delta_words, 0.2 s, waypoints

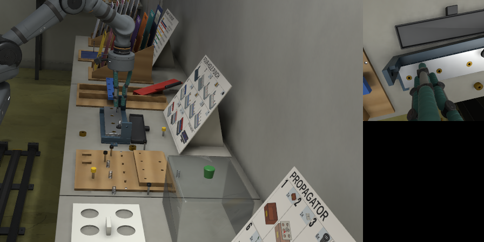R -170 673 1917, 1 100 1, 63 0 -77, 21. Base. Camera 742, 4 35 93, 99 -12 0

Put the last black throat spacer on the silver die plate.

R left 1 down 2 away 1 tipaway 0 close 9 B500500500
